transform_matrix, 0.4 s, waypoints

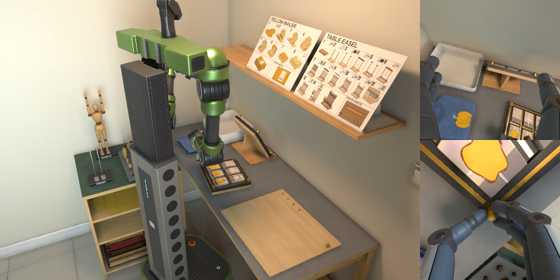R 306 175 57, 0 0 -100, -90 -44 0, 5, tips 0 -12 145, 12 11 146, -12 10 146. L 475 324 516, 82 -18 -55, -14 -98 11, 126, tips 0 75 145, 12 -74 147, -12 -74 147. Base. Camera -790 -1274 1268, 54 67 -50, 77 -64 -3
right matrix: 0.441 -0.897 -0.001 0.306 -0.897 -0.441 -0.003 0.175 0.002 0.002 -1.000 0.057; gripper: 0.005; thumb: 0.000 -0.012 0.145; index: 0.012 0.011 0.146; middle: -0.012 0.010 0.146
left matrix: 0.561 -0.144 0.815 0.475 0.010 -0.983 -0.181 0.324 0.828 0.110 -0.550 0.516; gripper: 0.126; thumb: 0.000 0.075 0.145; index: 0.012 -0.074 0.147; middle: -0.012 -0.074 0.147
base: 0.000 0.000 0.000

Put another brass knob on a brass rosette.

right matrix: 0.441 -0.897 -0.001 0.306 -0.897 -0.441 -0.002 0.175 0.001 0.002 -1.000 0.055; gripper: 0.000; thumb: 0.000 -0.004 0.142; index: 0.012 0.005 0.144; middle: -0.012 0.005 0.145
left matrix: 0.560 -0.145 0.816 0.474 0.010 -0.983 -0.181 0.324 0.828 0.110 -0.550 0.516
